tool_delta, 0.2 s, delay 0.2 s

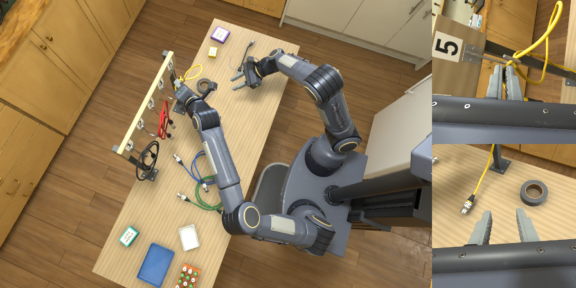R 76 1064 592, -76 64 -12, -15 0 99, 36. L -139 849 473, -47 39 79, 52 85 -11, 5. Base. Camera 1222, -1 96 28, 100 1 0

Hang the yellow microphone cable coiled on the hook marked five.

R500500500 L500500500500500500525
